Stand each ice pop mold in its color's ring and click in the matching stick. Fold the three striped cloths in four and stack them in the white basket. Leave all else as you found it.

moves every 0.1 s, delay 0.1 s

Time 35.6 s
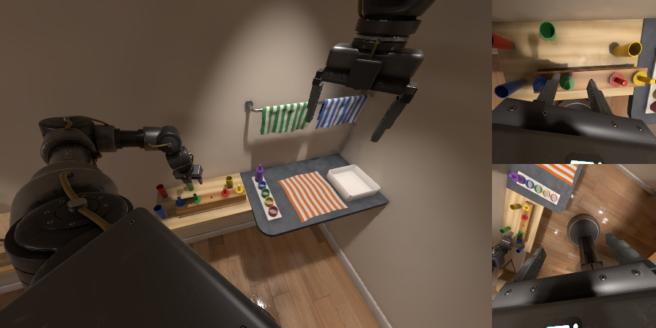C544 R545543320500600500582500443110e562483259 L436653377501596527600500499050e385562341 E535544

L451501479
L450502479499500500504
L451504478
L452507477500500500510
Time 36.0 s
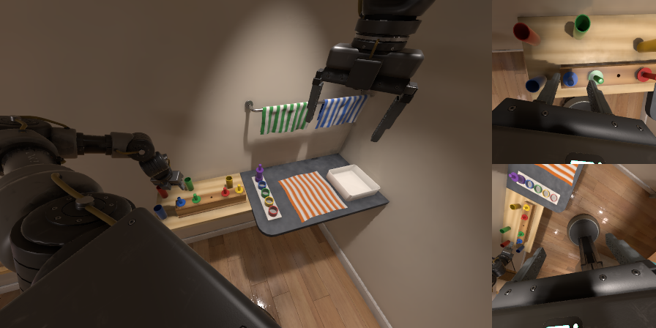C544 R545543320500600500582500443110e562483259 L416654369500597526600500499051e372555327 E535544

L454510476
L456514477
L466523483e493497487
L478532489
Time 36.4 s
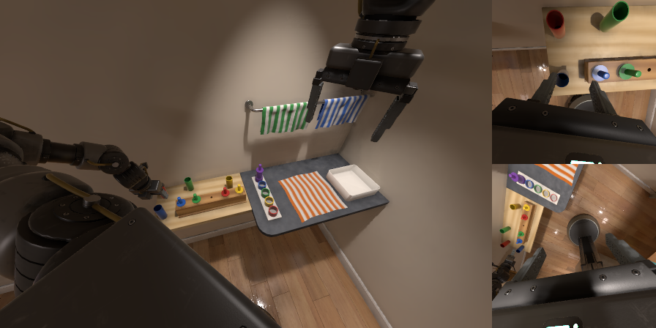C544 R545543320500600500582500443110e562483259 L398658360500597526600500499060e365546315 E535544

L490533495
L497527498500500500505
L500515500
hold
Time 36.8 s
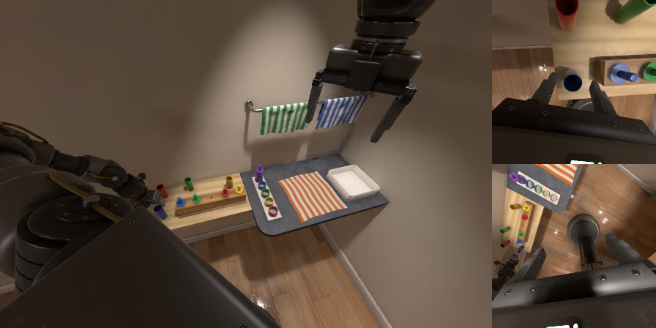C544 R545544320500600500582500443110e562483259 L394671358501596526600499499060e366550317 E535544

hold
L501499499500500500497
hold
hold
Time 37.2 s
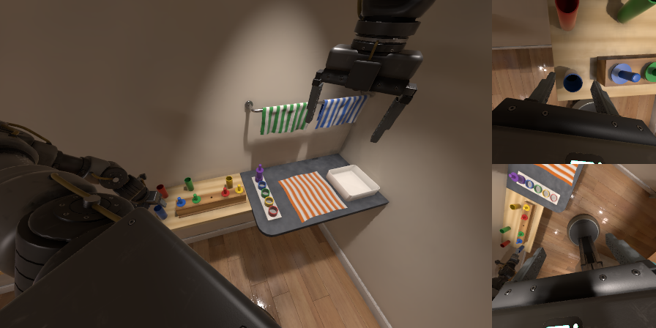C544 R545544320500600500582500443110e562483259 L394671359501596526600500499063e366551318 E535544

hold
hold
L500499499
hold
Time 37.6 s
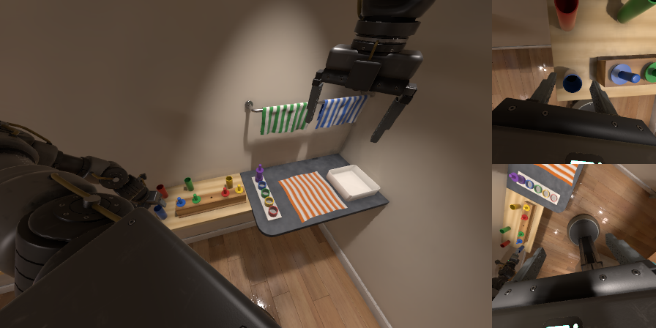C544 R545544320500600500582500443110e562483259 L394671358501596526600500499062e366551318 E535544

hold
hold
L500505500500500500503
L500510500
L500516500500500501495
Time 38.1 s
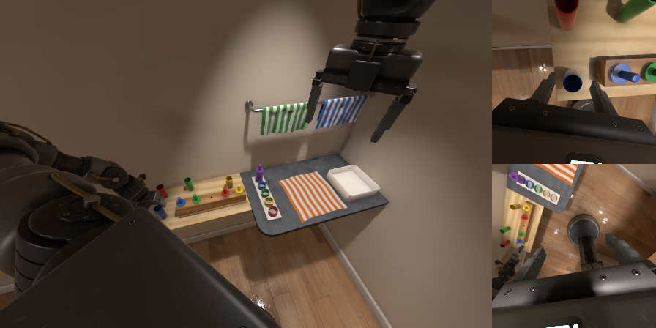C544 R545544320500600500582500443110e562483259 L394672358501596526600500499065e367551318 E535544

L500519500500500501493
L501521500
L500520500
L500517500
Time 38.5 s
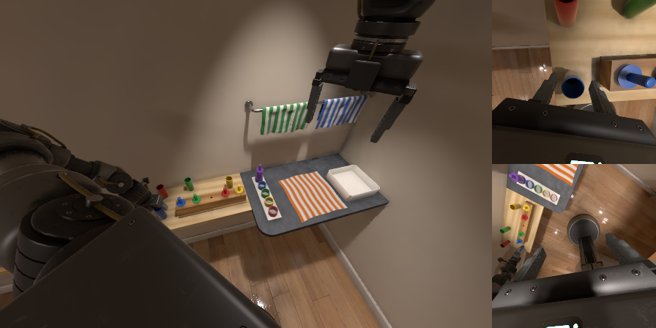C544 R545544320500600500582500443110e562483259 L394679359500597526600500499058e369556323 E535544

L500511500
L499506499
hold
L501500500499500500500
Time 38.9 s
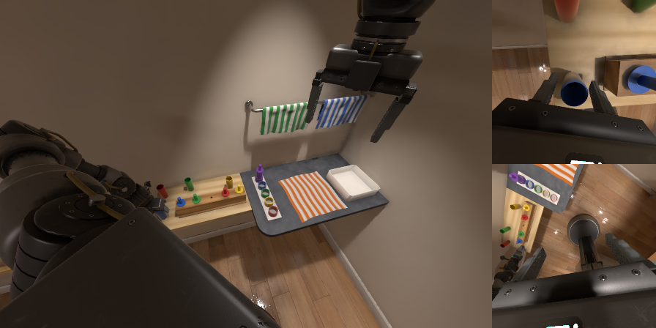C544 R545544320500600500582500443110e562483259 L394684358500597526600500499058e372559326 E535544

hold
hold
hold
L500499500500500500496
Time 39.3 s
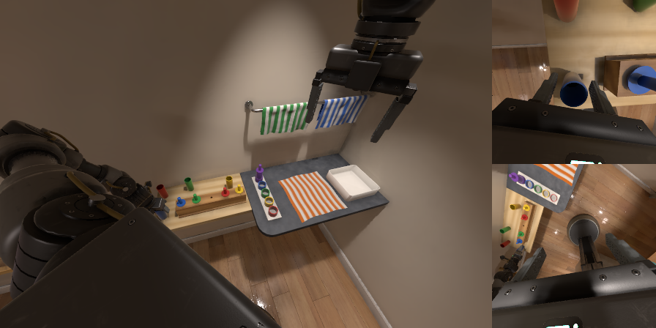C544 R545544320500600500582500443110e562483259 L394684359500597525600500499058e372559326 E535544

hold
hold
L500500499500500500496
hold
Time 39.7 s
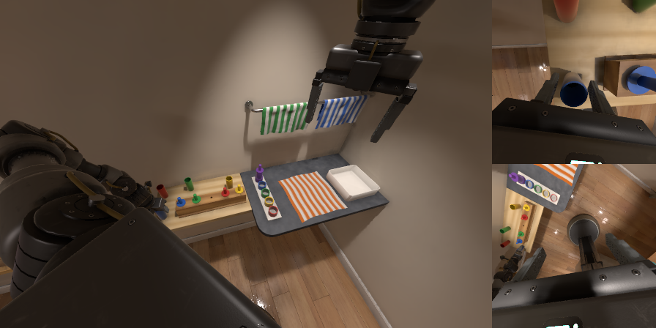C544 R545544320500600500582500443110e562483259 L394684359500597525600500499050e372559326 E535544

L500500499500500500496
hold
L500500500500500500496
hold
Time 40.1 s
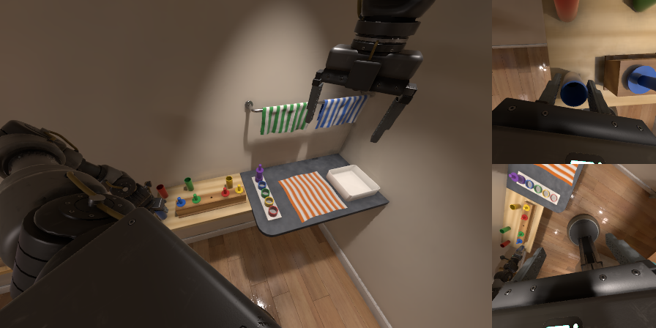C544 R545544320500600500582500443110e562483259 L394684358500597525600500499042e372559326 E535544

L500500500500500500496
hold
L501499500500500500496
hold
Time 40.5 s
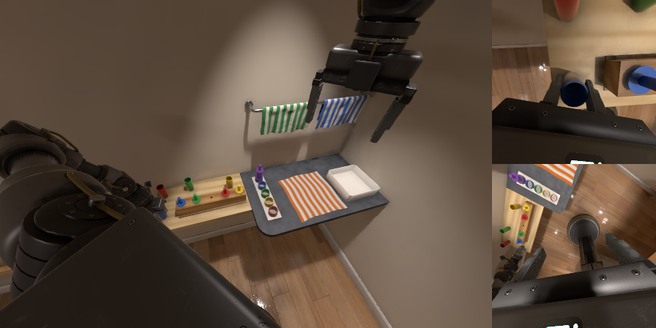C544 R545544320500600500582500443110e562483259 L394684359500597525600500499037e372559326 E535544

L500499500501500500496
hold
hold
L501500500
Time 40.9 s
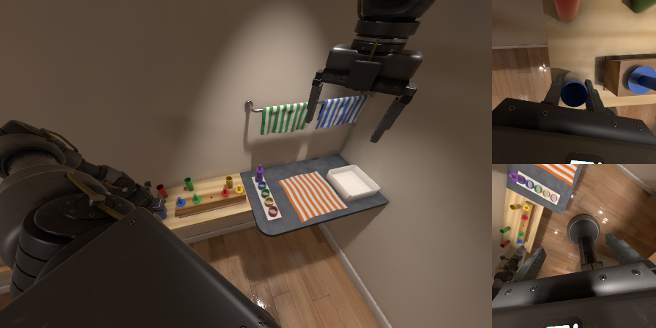C544 R545544320500600500582500443110e562483259 L394684359500597526600500499037e372559326 E535544

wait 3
L500488500
L500475500
L500460500
L500450499
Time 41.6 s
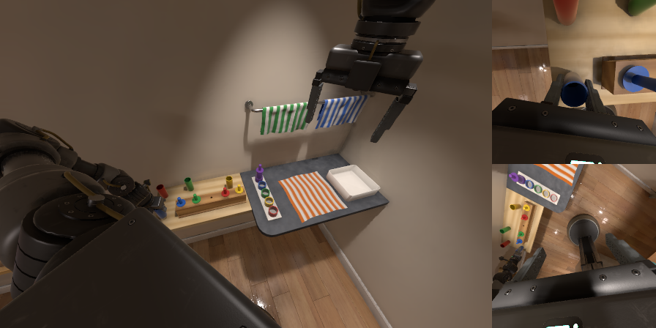C544 R545544320500600500582500443110e562483259 L394680359500597526600500499037e370556323 E535544

L501446501
L503450504e488480474
L509463514499501500500e495494489
L516476526499502500500
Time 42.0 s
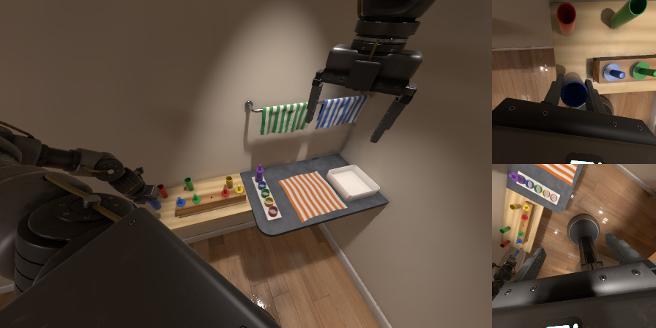C544 R545544320500600500582500443110e562483259 L395660359500596526600500499037e364546313 E535544

L524488538499503500500
L529497543500504500500
L536500539500503500500
L542500531500503501500
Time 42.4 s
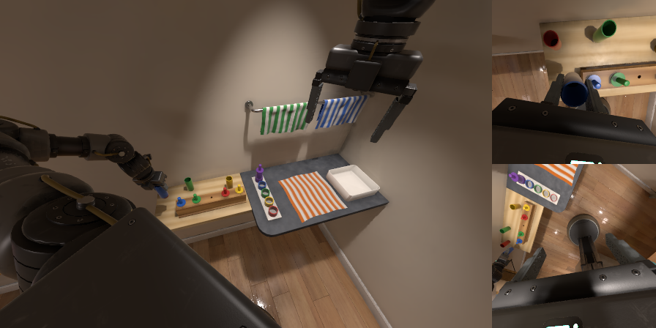C544 R545544320500600500582500443110e562483259 L403653372501597526600500495037e367550319 E535544

L547500522
L551500516
L553500513500501500500
L554500513
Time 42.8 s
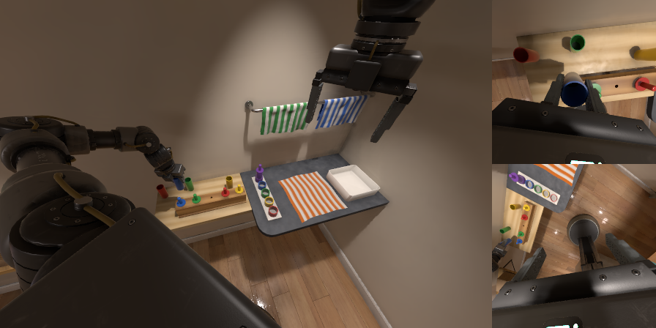C544 R545544320500600500582500443110e562483259 L421654382501597525600501493037e376558332 E535544

L554501514500501500500
L554501514
L554500513501501500500
L554500513501501500500
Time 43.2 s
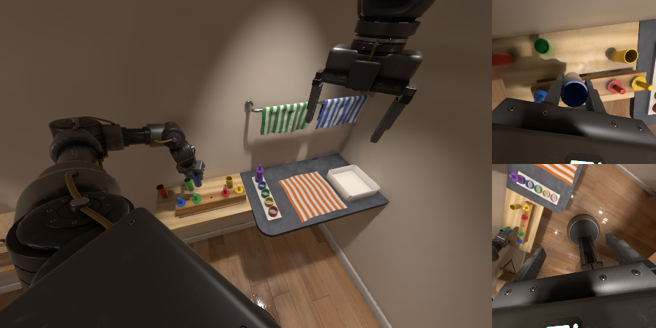C544 R545544320500600500582500443110e562483259 L442654387502597525600500491037e390565344 E535544

L554500513e546509527
L554500514500501500500
L553500514
L554501513500501500500
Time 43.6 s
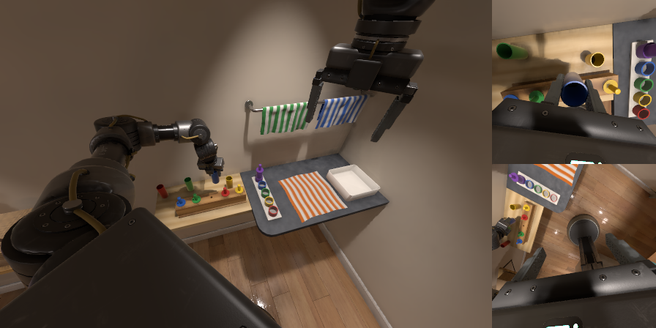C544 R545543320500600500582500443110e562483259 L464654393502597526600500490037e408569355 E535544

L553501513
L554500513500502500500
L554500513
L554501512
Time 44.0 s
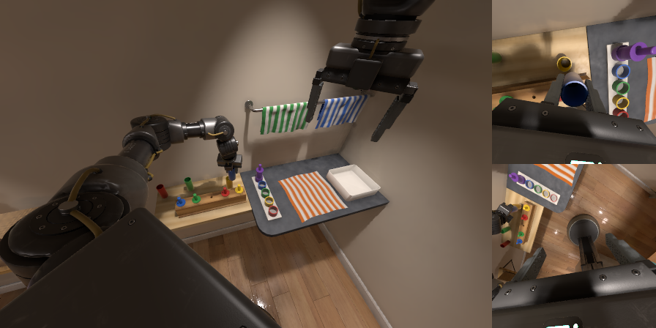C544 R545543320500600500582500443110e562483259 L485654398502597525599500489037e428572361 E535544

L554502510
L554504508
L553507506501501500500
L551510505e556501495
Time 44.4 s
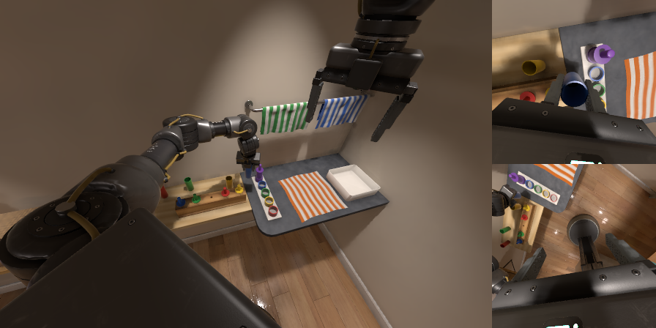C544 R545543320500600500582500443110e562483259 L506655402502597525599501488037e451574363 E535544

L540520503
L527528502
L513533500
L504527501
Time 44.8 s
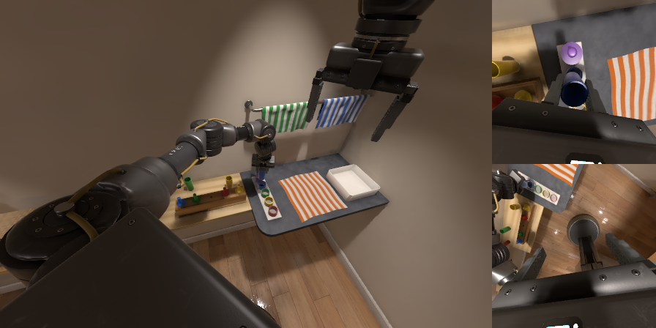C544 R545543320500600500582500443110e561483259 L523663403502597525599501487037e469577360 E535544

L498516500
L499506500
hold
hold
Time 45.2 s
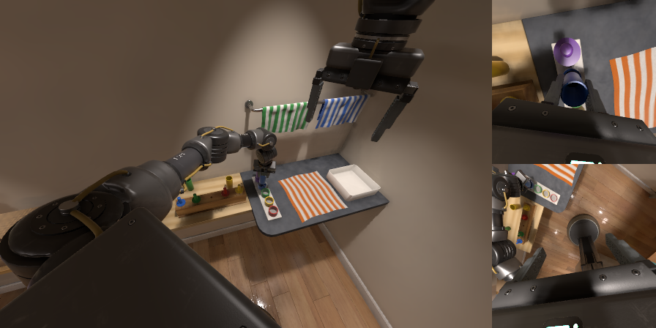C544 R545543320500600500582500443110e562483259 L524670403503597526599501487037e473581358 E535544

hold
hold
L499502500
L499504499
